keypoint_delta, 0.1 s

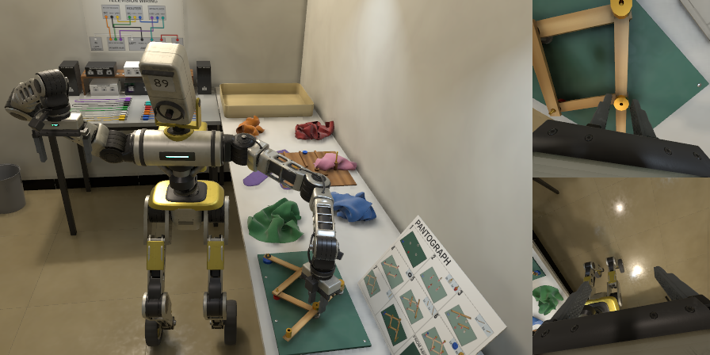R -520 578 1045, 0 100 0, -100 0 -6, 110. L 192 943 892, 0 100 0, 59 0 -81, 33. Base. Camera 999, 2 51 86, 100 -5 0

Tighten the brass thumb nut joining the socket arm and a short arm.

R500500500 L500500500517500521483500479 B500500500
